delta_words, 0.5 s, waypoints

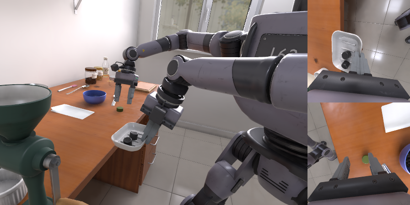R -109 270 726, -6 96 -29, -94 4 35, 55. L 12 255 412, -30 95 10, 89 32 -32, 3. Camera 332, 4 34 94, 99 -12 0

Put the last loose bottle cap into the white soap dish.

R left 5 down 5 away 30 tipaway 0 L right 0 tipaway 0 close 3
